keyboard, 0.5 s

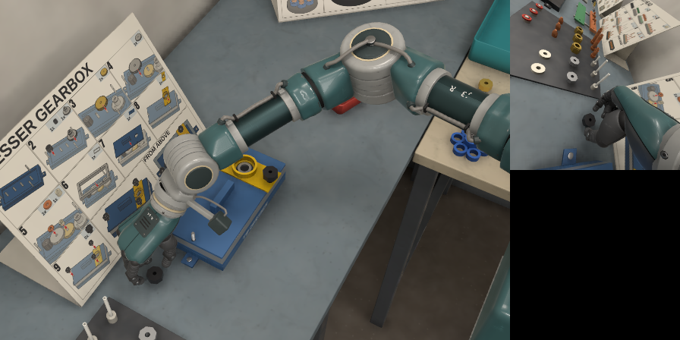R -172 1008 559, -1 100 0, -79 -1 -61, 23, tips 15 20 124, 15 73 125, 7 43 74, -10 40 66, -22 39 59. Base. Camera 1043, 0 79 61, 100 0 0

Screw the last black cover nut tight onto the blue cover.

> f7 x4 thumb 0 4 0 index -1 -4 0
